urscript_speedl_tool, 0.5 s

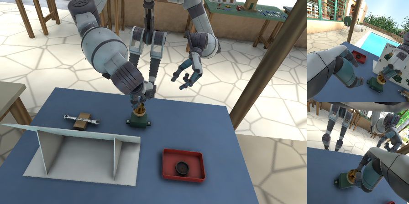R 2 580 577, 0 100 -1, 56 0 83, 0, tips 25 44 133, 27 72 136, 9 54 87. L 175 519 682, -65 64 -40, -52 1 85, 26, tips 22 -26 153, 22 -90 155, 9 -54 92. Camera 716, 7 69 72, 99 -10 0

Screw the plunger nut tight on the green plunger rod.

speedl(in_tool([0.003, -0.002, 0.001, 0.01, 0.00, 0.54]), a=5) # right
rq_move(255) # right
set_thumb([0.000, 0.002, -0.002]) # right
set_index([0.000, -0.002, 0.000]) # right
set_middle([0.000, 0.000, -0.010]) # right
speedl(in_tool([0.000, 0.000, 0.000, 0.00, 0.00, 0.00]), a=5) # left
rq_move(200) # left
set_thumb([0.000, 0.000, 0.000]) # left
set_index([0.000, 0.000, 0.000]) # left
set_middle([0.000, 0.000, 0.000]) # left
